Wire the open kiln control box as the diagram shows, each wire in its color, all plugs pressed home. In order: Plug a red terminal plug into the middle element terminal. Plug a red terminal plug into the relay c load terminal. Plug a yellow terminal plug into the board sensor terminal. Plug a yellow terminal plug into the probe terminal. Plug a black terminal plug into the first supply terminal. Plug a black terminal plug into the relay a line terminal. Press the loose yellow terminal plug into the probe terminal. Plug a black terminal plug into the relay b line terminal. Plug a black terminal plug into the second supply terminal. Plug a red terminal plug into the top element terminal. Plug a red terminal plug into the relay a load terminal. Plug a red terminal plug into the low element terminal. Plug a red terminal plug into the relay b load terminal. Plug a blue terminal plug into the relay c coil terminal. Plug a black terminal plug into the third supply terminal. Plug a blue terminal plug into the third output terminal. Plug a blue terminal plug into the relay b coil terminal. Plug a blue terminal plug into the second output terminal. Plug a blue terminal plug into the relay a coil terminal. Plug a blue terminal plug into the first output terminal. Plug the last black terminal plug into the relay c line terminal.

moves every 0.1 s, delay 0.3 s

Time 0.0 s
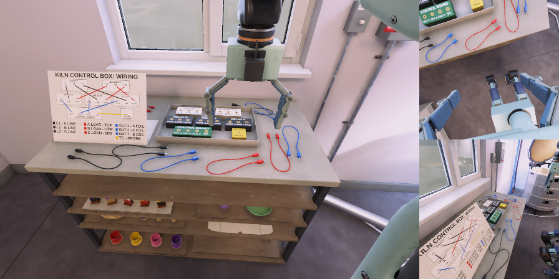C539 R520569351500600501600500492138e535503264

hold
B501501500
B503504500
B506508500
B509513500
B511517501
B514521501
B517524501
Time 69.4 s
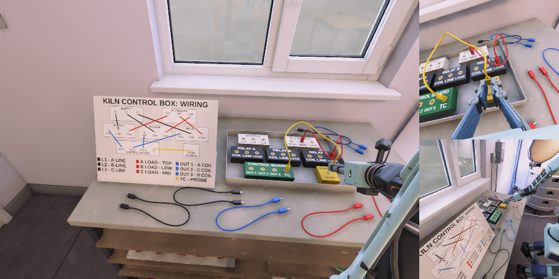C539 R605625369506564576600500492011e558510284

R499505499
R500505500
R500505500
R500504500
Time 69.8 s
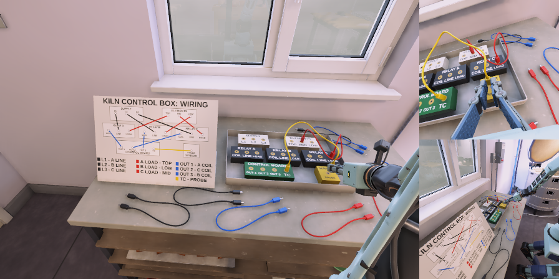C539 R605626369506564576600500492011e558510285

R500504500
R500504500
hold
R500502500500500500500
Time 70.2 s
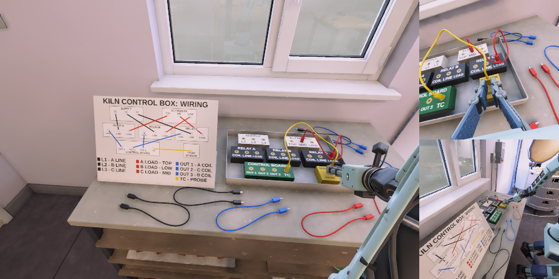C539 R605629369506564576600500493011e559512287

hold
hold
R500505500
R500509501
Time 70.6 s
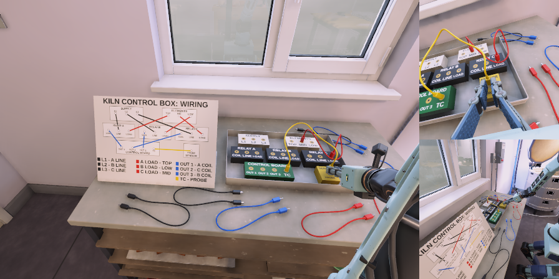C539 R605629369506564577600500493011e560512287

R500512501
R500512500
R500515500
R500516501
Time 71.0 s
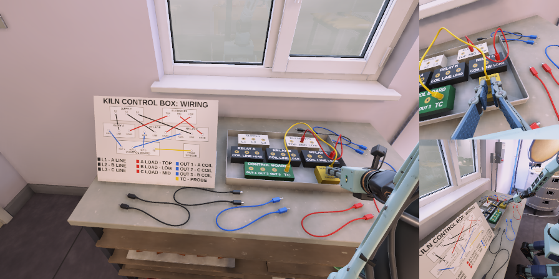C539 R605630369506563578600500493011e561513289

R500516501
R500514501
R500509501
R500505501
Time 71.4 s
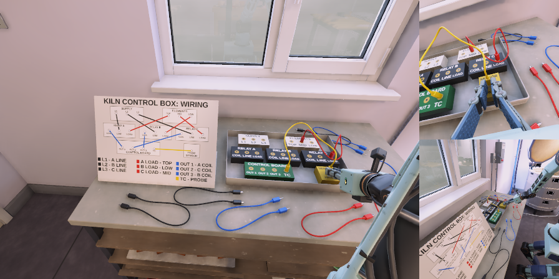C539 R605631370506561579600500493011e562513290

R500503501
R500502501
hold
hold
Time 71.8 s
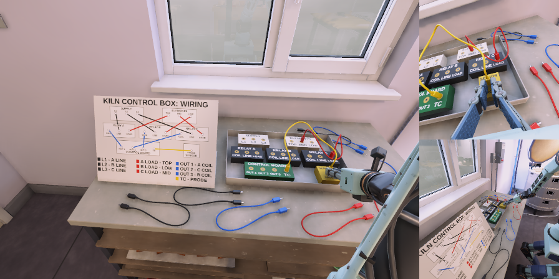C539 R605631369506563577600500493011e561513289

R500506501
R500510501
R500512502496500500500
R500514502493500501500
R500515502496500501500
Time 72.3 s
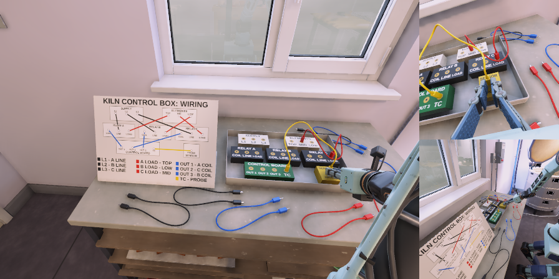C539 R605631369506563578600500493011e561513290

R500515501500500500500
R499515500502500500500
R500512500503500500500
R500510501499500500500
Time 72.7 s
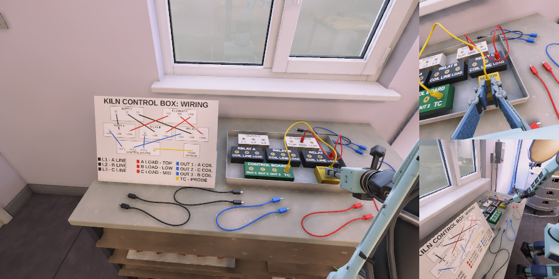C539 R605631370505563578600500493011e562514291

R500509502493501501500
R500504502
R500500502
R500498501
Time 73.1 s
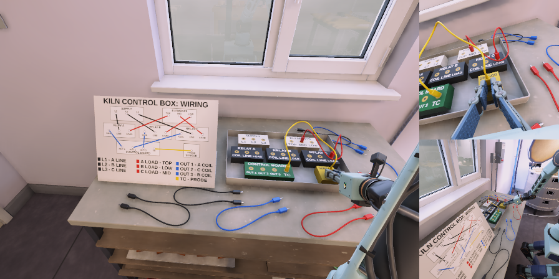C539 R605632369506560580600500493011e563514291

R500497501
hold
hold
hold
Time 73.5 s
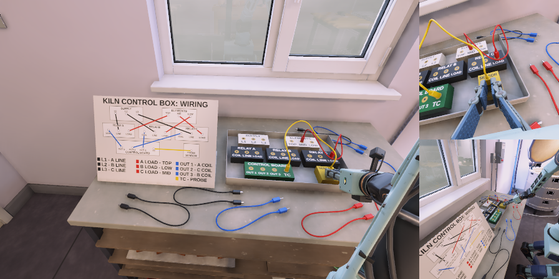C539 R605632369506564577600500492011e561513289

R500499500501500500510
R500500500501500500506
hold
hold
R500499496
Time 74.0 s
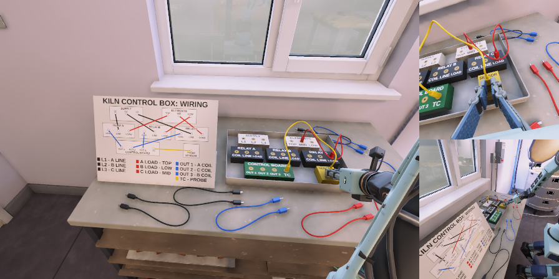C539 R605632369506564577600500492014e561513289

R499495491
R499489485
R499484480
R498480475
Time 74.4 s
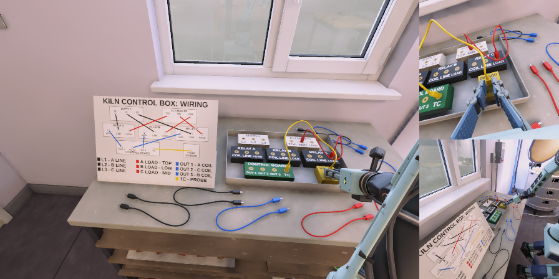C539 R605631368506564577600500492017e560512288

R497476472
R497473468
R497470465
R498468466
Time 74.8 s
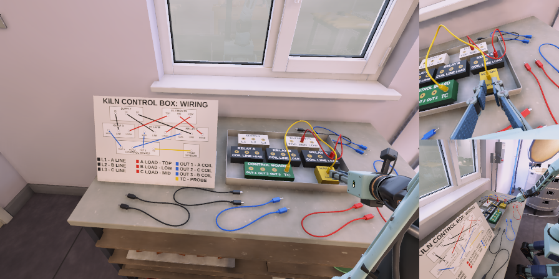C539 R604625360506564577600500492017e556508280

R498467471499499500500
R503469495498498500500
R506472522497497499500
R501476536492493497500
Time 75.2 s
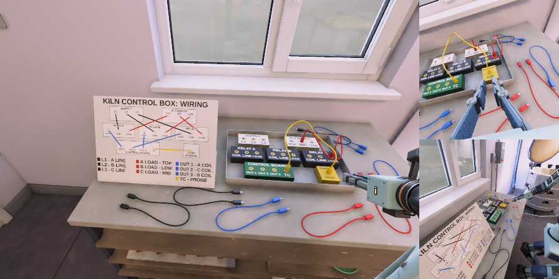C539 R603610344507564577600500492017e543503258

R490476534488488494500
R478479529485483491500
R468485523483481490500
R459491516483479489500
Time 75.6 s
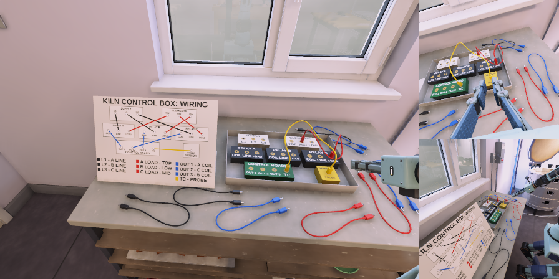C539 R603598353503570571600496500017e541503258

R454497510484478488500
R450501506484477486500
R446505503485477485500
R445509500486477485500
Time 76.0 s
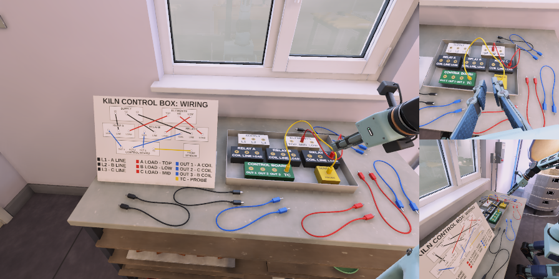C539 R588592361497585552594484532017e540503260

R444512498486476485500
R445515496486477485500
R443518495487477483500
R444521494487478482500
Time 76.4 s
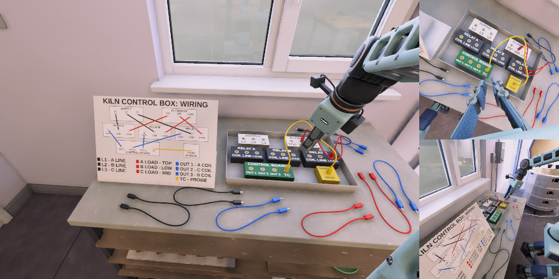C539 R565595363503595531572476565017e538503261

R445524493487479482500
R447528492487479481500
R449531492487480481500
R453536492487481480500
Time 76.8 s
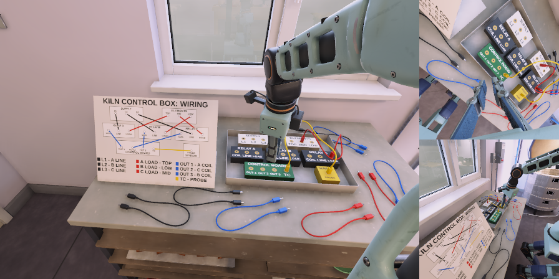C539 R540603360521597516539477589017e535504270

R457542492487482480500
R467542494489486483500
R479536496492491488500
R490528498495495494500
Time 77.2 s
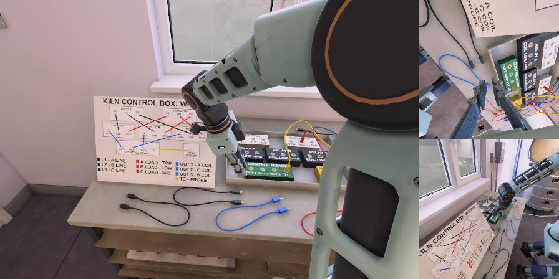C539 R518618357546589507506489599017e525511293

R496521499
R499512499e501505507
hold
hold
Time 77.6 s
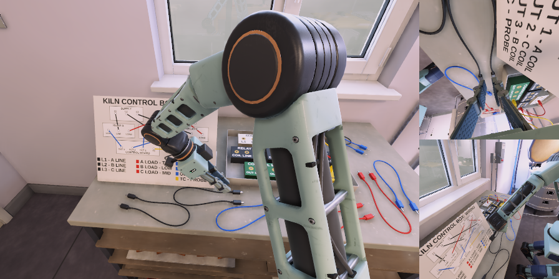C539 R510632355559581504493500600017e517520305

hold
R506500503500500498504
R513502507500501496500
R515505508501502495500
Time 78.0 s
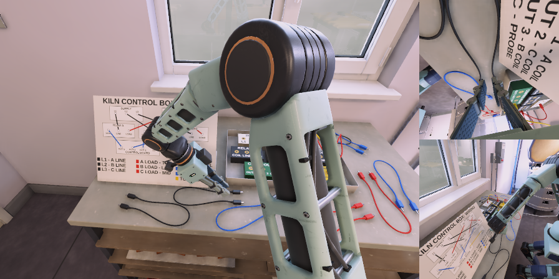C539 R510634355558581504493500600017e518521306

R514507507501502495500
R511509505500502495500
R508510503500502495500
R505509502
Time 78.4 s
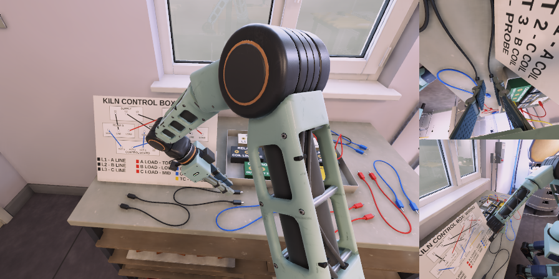C539 R515635358563578503495500600021e517523309

R503507501
R502506500
R501505500
hold
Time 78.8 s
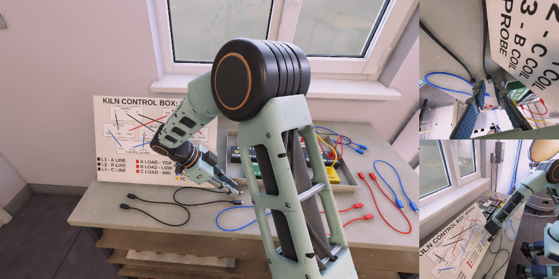C539 R518639359567574502497500600021e515527312

hold
hold
R500501500
R500502500
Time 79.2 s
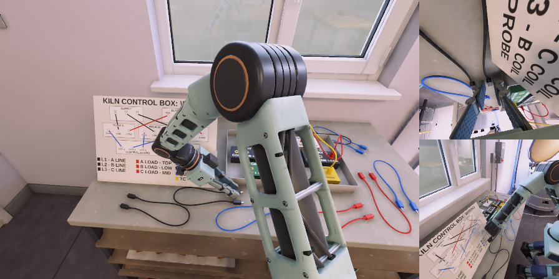C539 R519641359567574502497500600021e515527313

hold
R500503500
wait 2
R500501500500500500490
R500500500500500501490
R501500500500500501482
R501499500500500500500
hold
